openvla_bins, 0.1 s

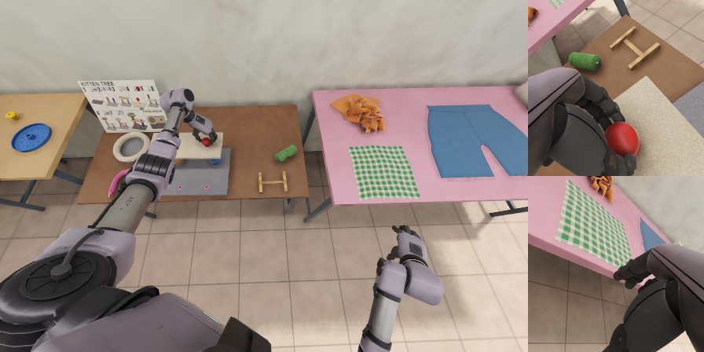R 490 254 665, 24 34 91, 43 -88 21, 96, tips 15 -12 123, 26 105 124, 5 106 125, -16 106 122, -40 102 103. L -286 -172 859, -17 44 88, -98 -12 -13, 34, tips 16 -23 124, 23 -72 125, 5 -73 125, -12 -43 56, -28 -40 50. Base. Head 28 67. Camera 1629, 0 -40 -92

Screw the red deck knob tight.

128 128 128 128 128 128 255 128 128 128 128 128 128 128 128 128 128 128 128 128 128 128 128 128 128 128 128 128 52 128 130 129 129 126 129 128 127 129 128 128 128 128 128 128 128 128 128 128 128
